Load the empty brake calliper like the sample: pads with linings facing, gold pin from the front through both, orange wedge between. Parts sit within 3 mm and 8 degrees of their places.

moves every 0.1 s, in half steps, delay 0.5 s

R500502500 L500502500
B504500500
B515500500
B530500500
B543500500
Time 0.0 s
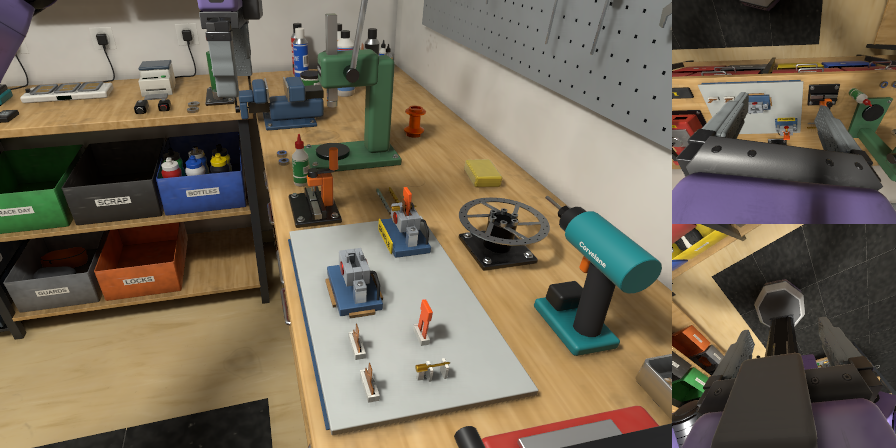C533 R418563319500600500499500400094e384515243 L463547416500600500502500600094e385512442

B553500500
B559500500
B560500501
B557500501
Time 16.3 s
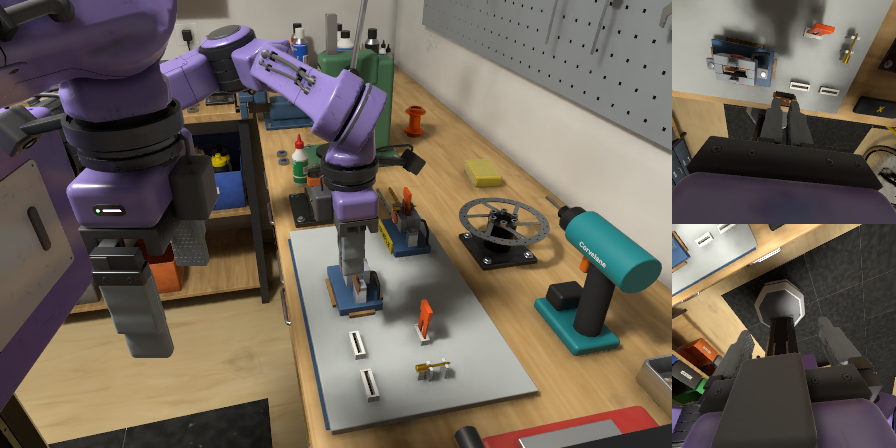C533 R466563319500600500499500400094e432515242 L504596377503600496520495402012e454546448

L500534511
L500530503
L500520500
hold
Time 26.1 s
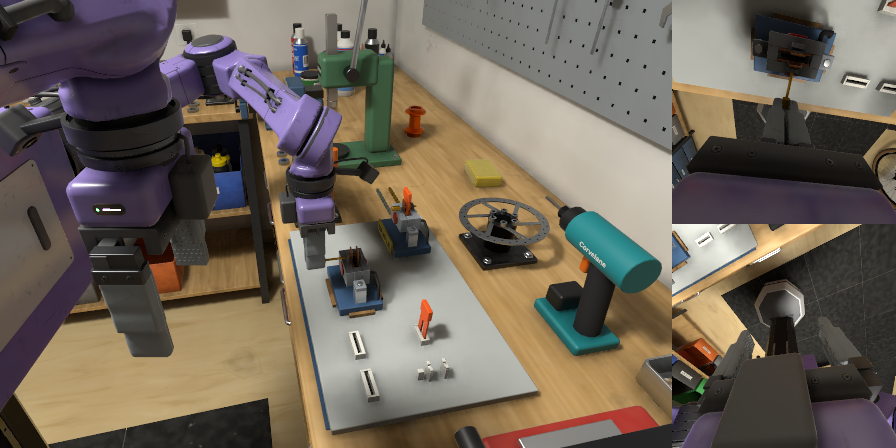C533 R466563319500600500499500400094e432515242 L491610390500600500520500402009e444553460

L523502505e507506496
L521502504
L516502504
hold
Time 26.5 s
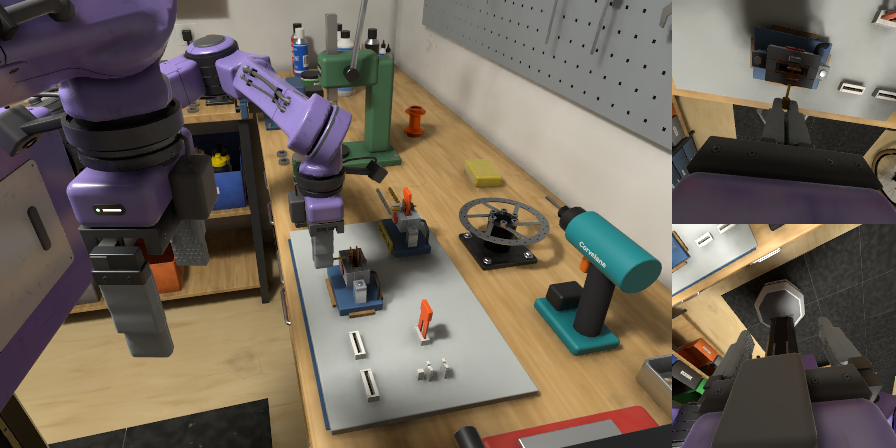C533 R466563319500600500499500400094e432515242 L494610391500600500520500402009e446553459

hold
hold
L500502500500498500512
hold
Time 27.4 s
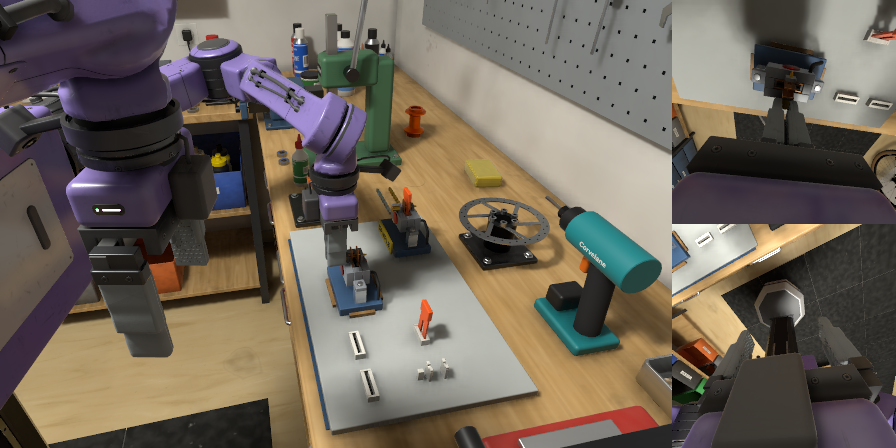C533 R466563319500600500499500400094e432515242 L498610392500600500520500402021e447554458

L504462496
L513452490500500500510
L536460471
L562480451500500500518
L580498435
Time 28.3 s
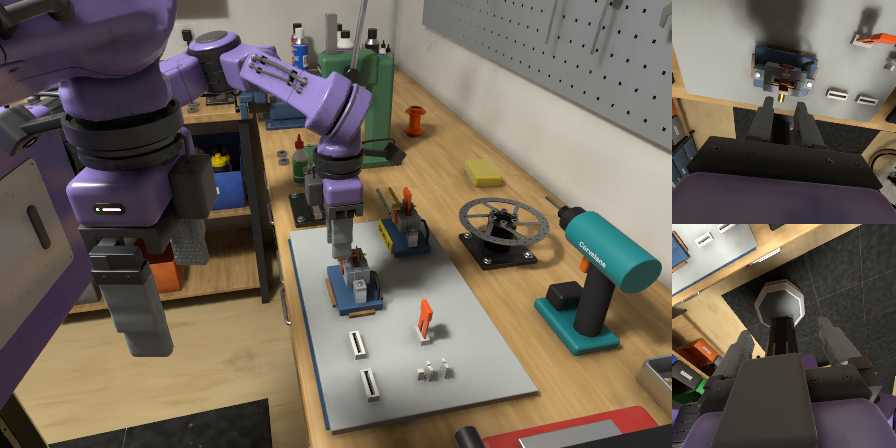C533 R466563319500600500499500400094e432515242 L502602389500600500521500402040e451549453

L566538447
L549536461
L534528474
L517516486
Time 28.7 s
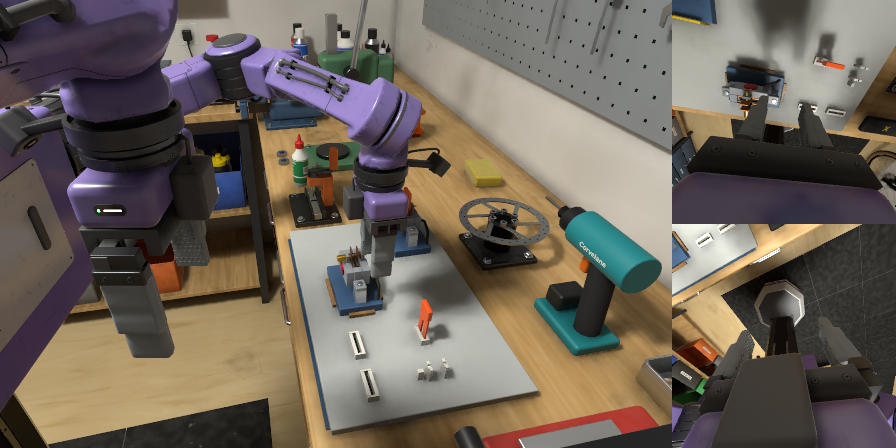C533 R466563319500600500499500400094e432515242 L518603376500600500521500402044e462550438

hold
hold
L500504500
hold
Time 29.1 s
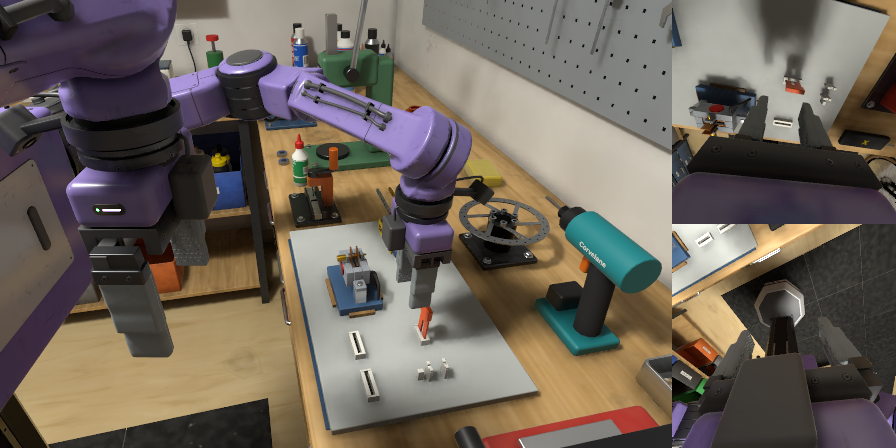C533 R466563319500600500499500400094e432515242 L528609368500600500521500402044e467553426

hold
hold
L500508500
L500514500
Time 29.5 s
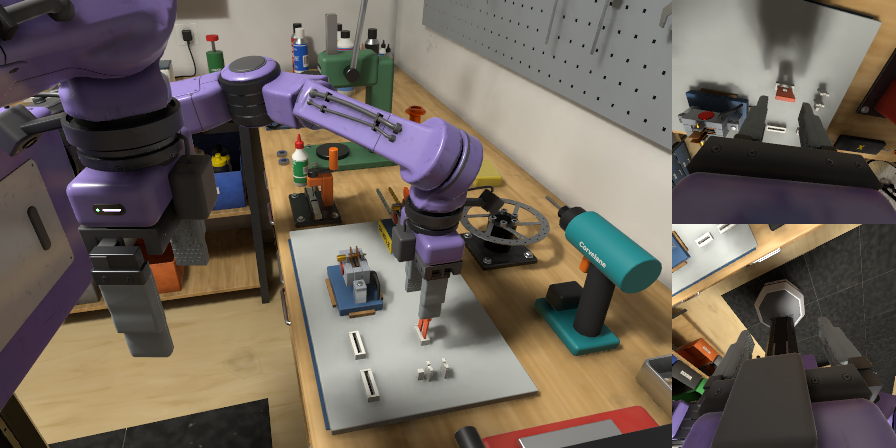C533 R466563319500600500499500400094e432515242 L529609367500600500521500402044e468554425

L501522501499502501500
L501524501
L501522501
L500518500
L500512500
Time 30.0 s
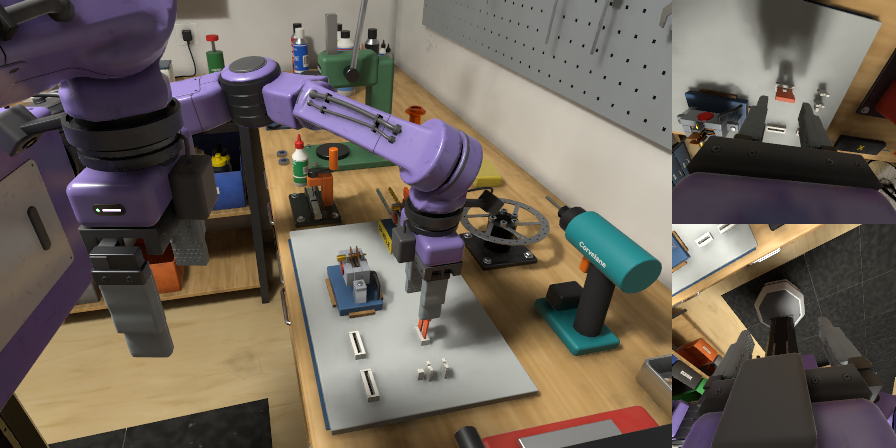C533 R466563319500600500499500400094e432515242 L529610367500600500521500402044e468554425

hold
hold
hold
L500502500500500500474
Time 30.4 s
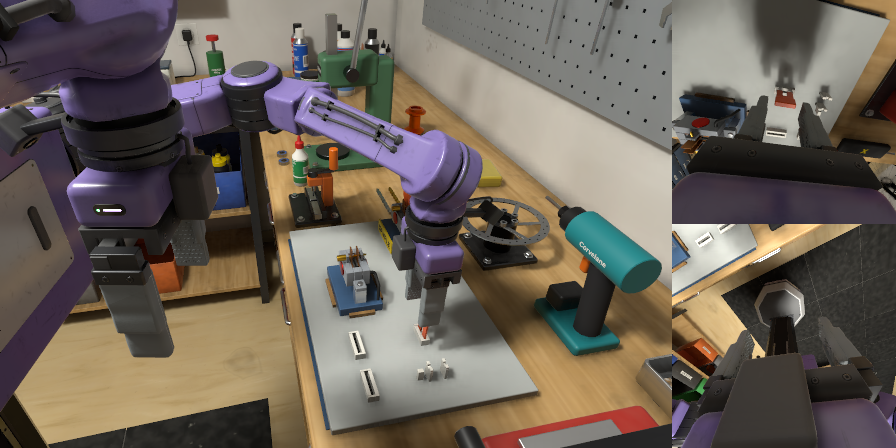C533 R466563319500600500499500400094e432515242 L529614367500600500520500402044e468556425

hold
hold
hold
hold
hold
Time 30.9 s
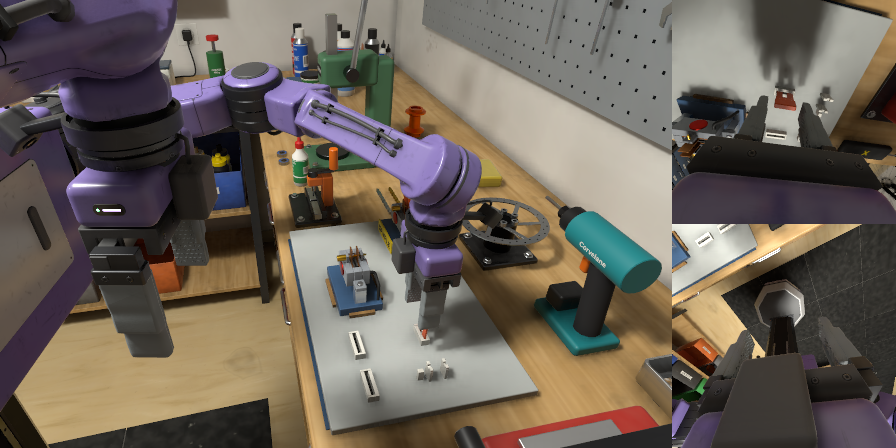C533 R466563319500600500499500400094e432515242 L529614367500600500520500402028e468556425

L500492500
L500480500e500490497
L500456500e497482500
L496436501
L489420511
L476418524501500499500
L460420542
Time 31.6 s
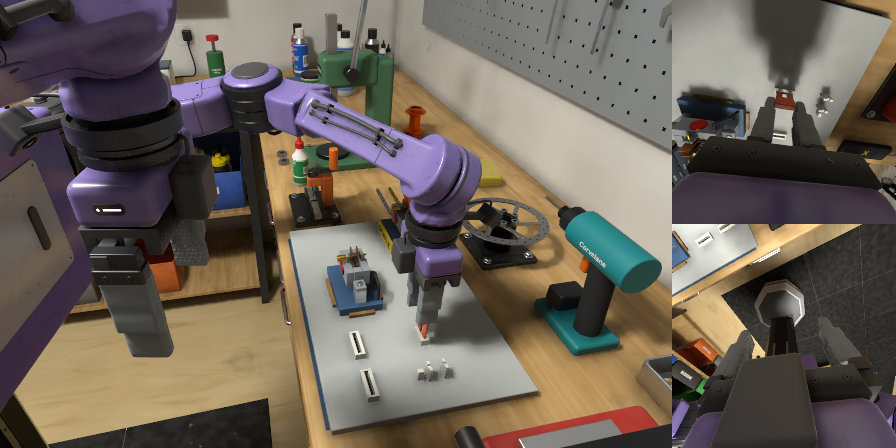C533 R466563319500600500499500400094e432515242 L529614367500600500520500402027e468556425

L444428557503500497500
L433442569501500496500e452468584
L426456576e445478588
L423476579500500497500e439492591
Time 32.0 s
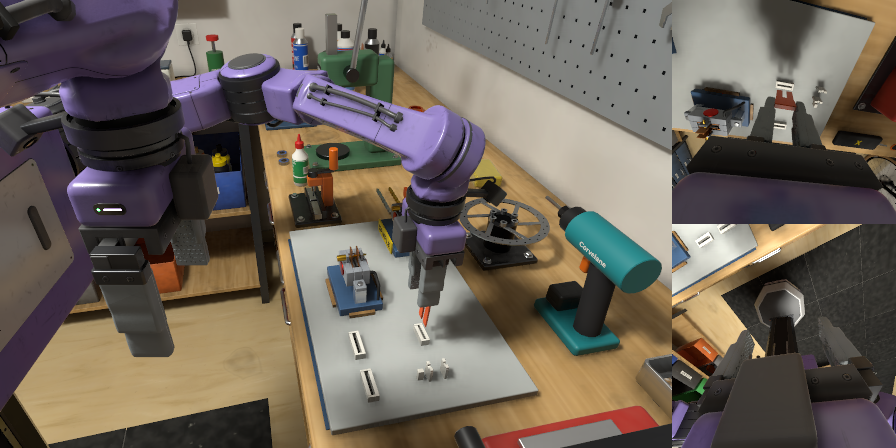C533 R466563319500600500499500400094e432515242 L528602368500600500520500402027e466550427

L426490576501500499500
L434504564501500499500
L450512549501500499500
L469520529
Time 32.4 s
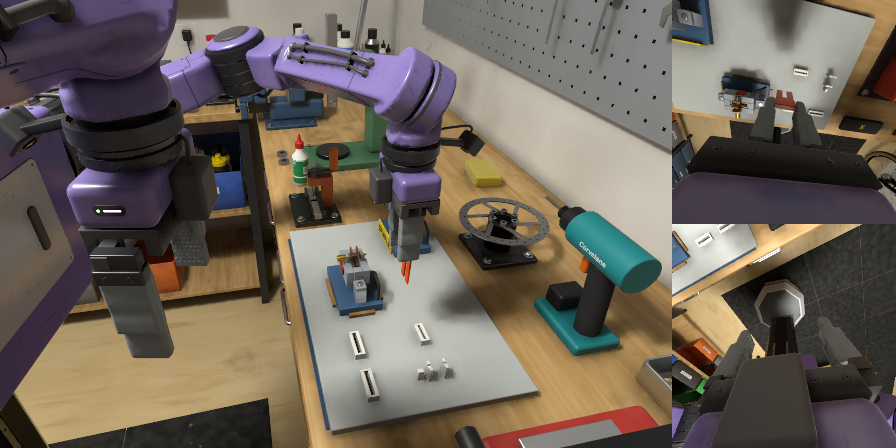C533 R466563319500600500499500400094e432515242 L517589380504600500520500402027e458544441

L486524514
L496520504
hold
hold
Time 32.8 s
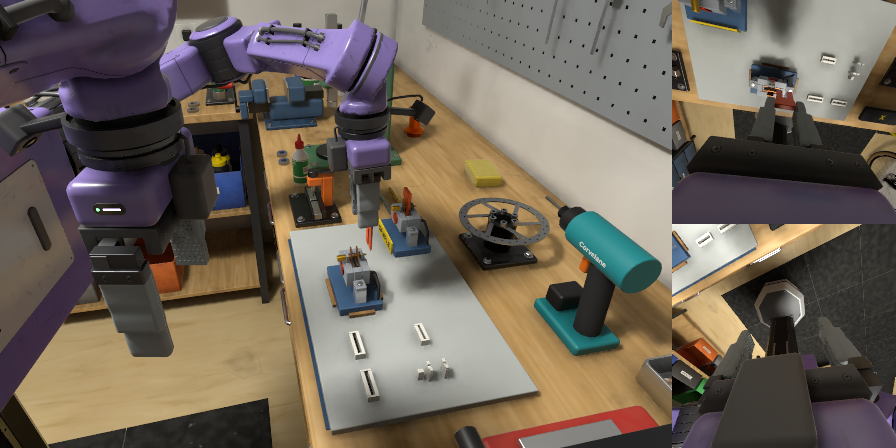C533 R466563319500600500499500400094e432515242 L507588390505600501520500402027e449544454

hold
L500510500
L500520500
L500530500
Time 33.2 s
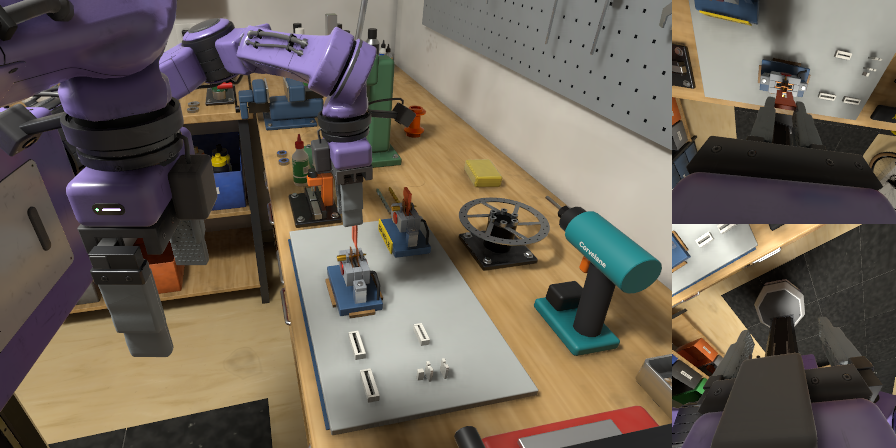C533 R466563319500600500499500400094e432515242 L504591393505600501520500402027e447546456

L500536500
L499534501
L500528500
L499522499
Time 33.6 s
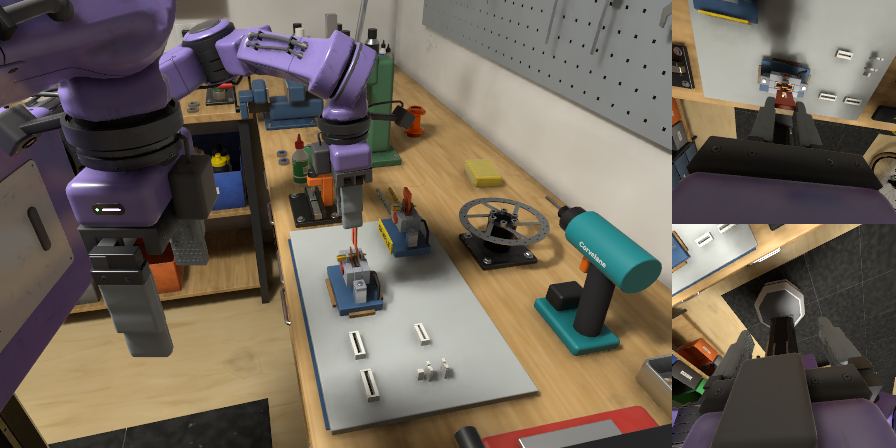C533 R466563319500600500499500400094e432515242 L504592393505600501520500402027e447546456

L499520499
L500520500
L500522500e503510500
L500522500e503510500
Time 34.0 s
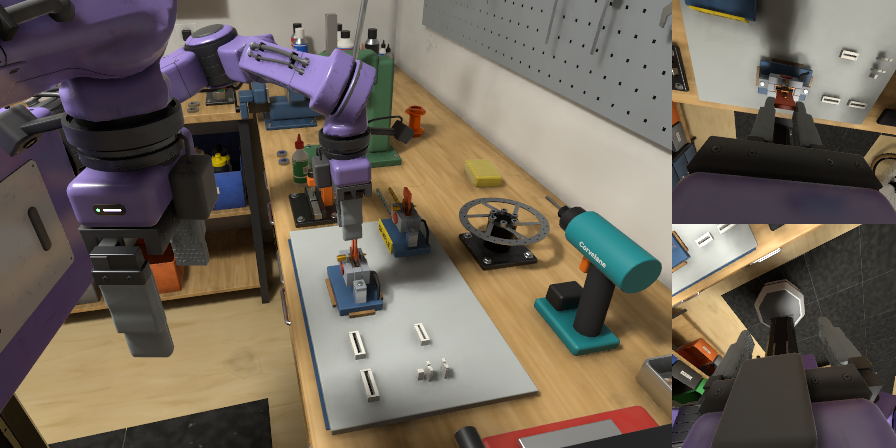C533 R466563319500600500499500400094e432515242 L504597393505600501520500402027e447548457

L500520500e501510501
hold
hold
L500504500
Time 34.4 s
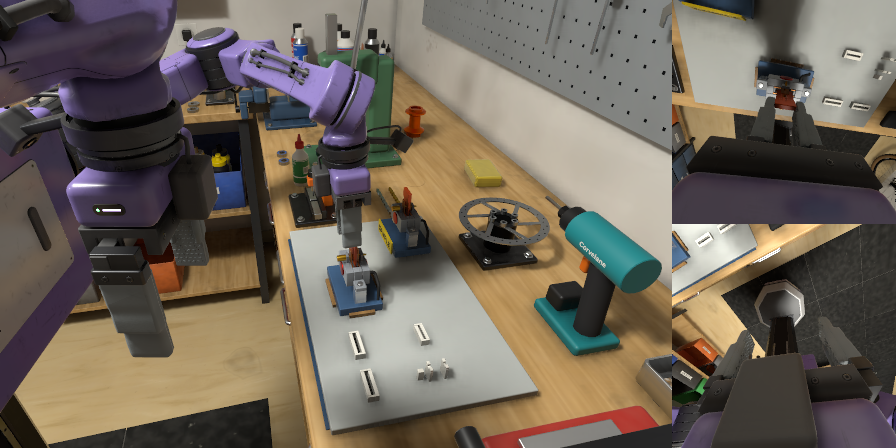C533 R466563319500600500499500400094e432515242 L504601393505600501520500402027e447550457

hold
hold
L500502500500500500519
hold
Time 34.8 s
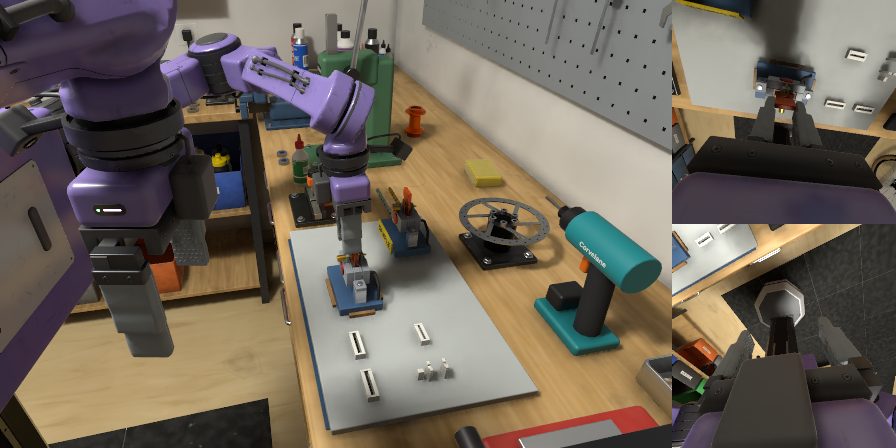C533 R466563319500600500499500400094e432515242 L504603393505600501520500402027e448551457

hold
hold
L500498500
L500488500
L499470501
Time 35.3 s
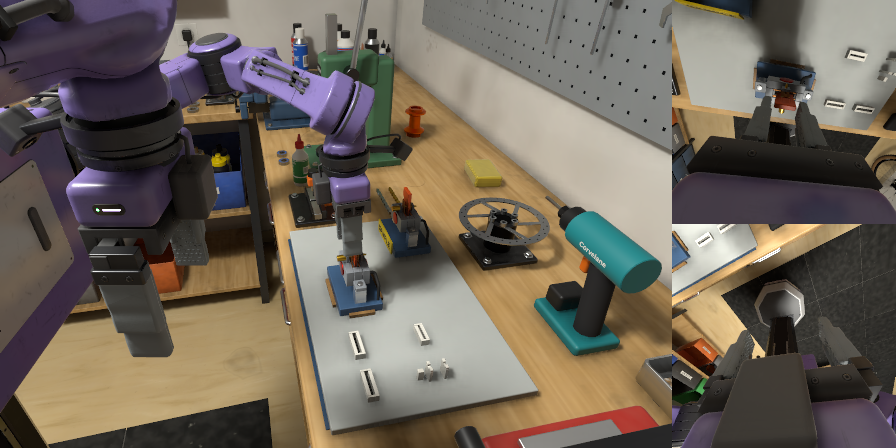C533 R466563319500600500499500400094e432515242 L504603393505600501520500402046e448551457

L496450501
L483436506
L463432512
L445436519
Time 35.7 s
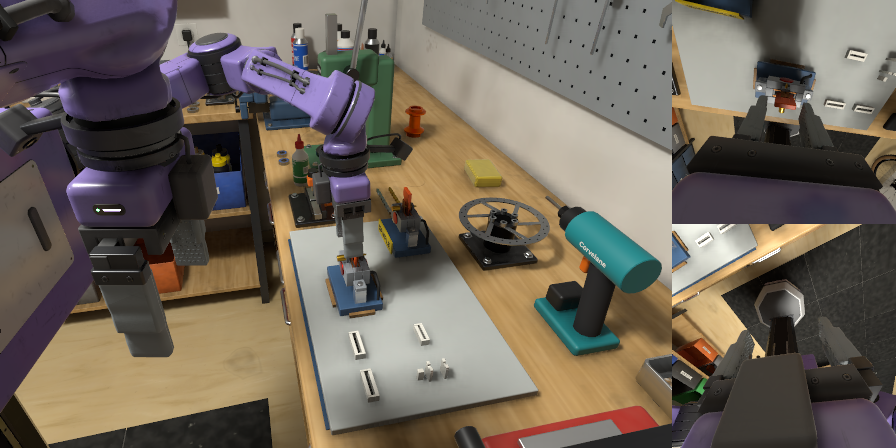C533 R466563319500600500499500400094e432515242 L504602393506600501520500402046e448551457

L437442522
L441452521
L455466515
L472482509e485498510
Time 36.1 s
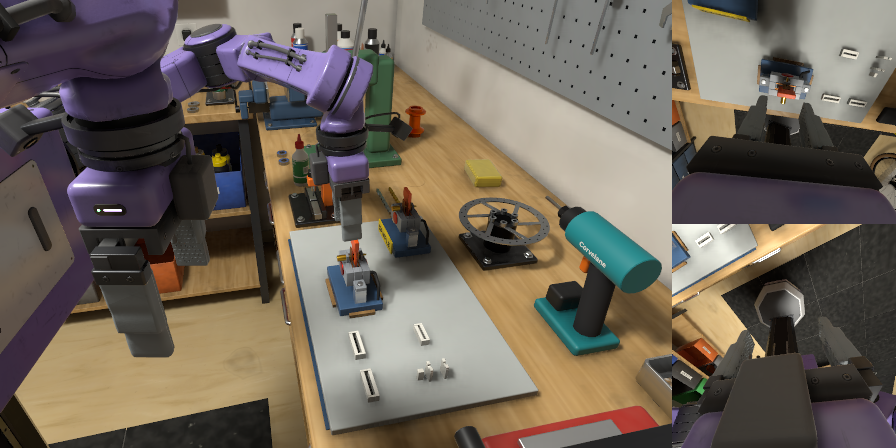C533 R466563319500600500499500400094e432515242 L500591394506600501520500402046e445546458

L487494504e494498503
hold
L500502500
hold
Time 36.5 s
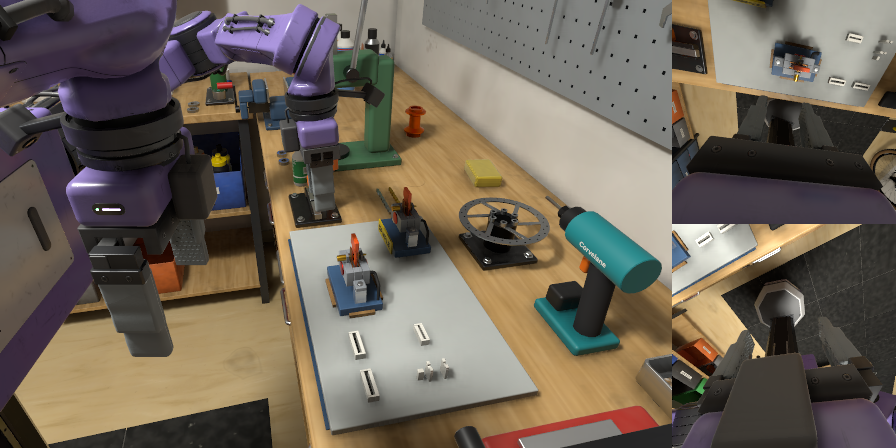C533 R466563319500600500499500400094e432515242 L492583397506600501520500402046e438543462

hold
hold
hold
hold
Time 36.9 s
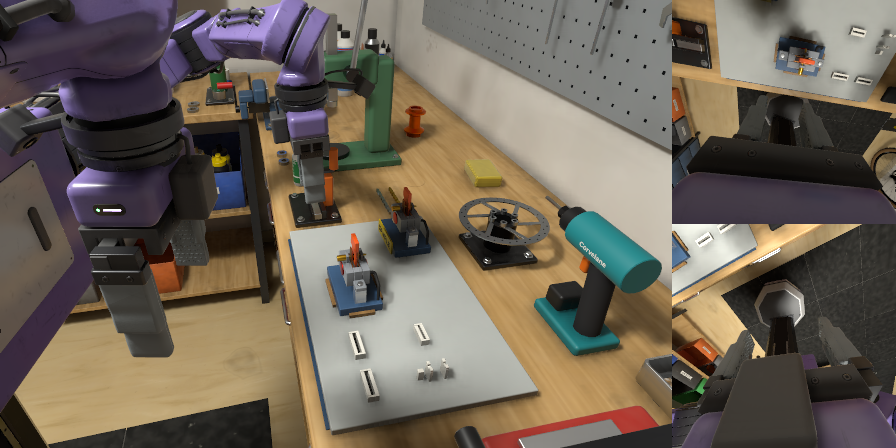C533 R466563319500600500499500400094e432515242 L490582398506600501520500402046e437543463

hold
hold
hold
hold
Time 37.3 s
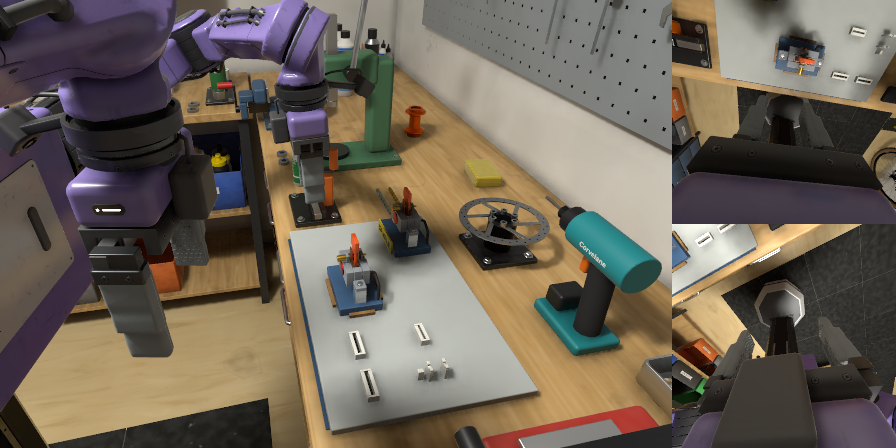C533 R466563319500600500499500400094e432515242 L490582398506600501520500402046e437543463

hold
hold
hold
hold
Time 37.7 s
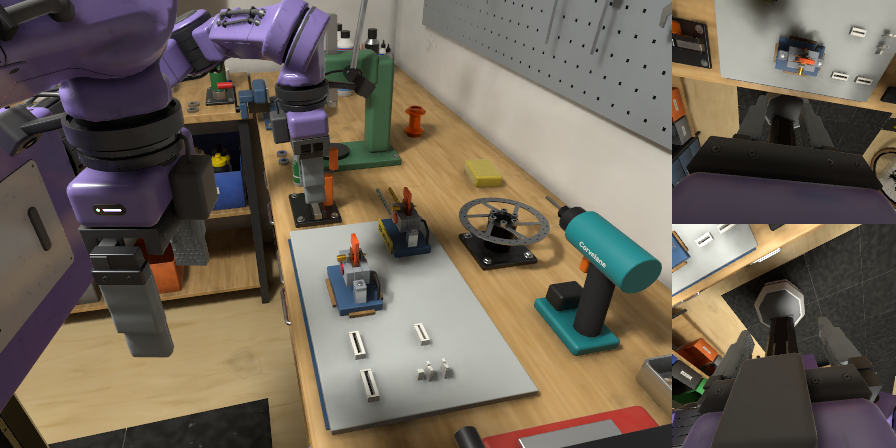C533 R466563319500600500499500400094e432515242 L490582398505600501520500402046e437543463

done
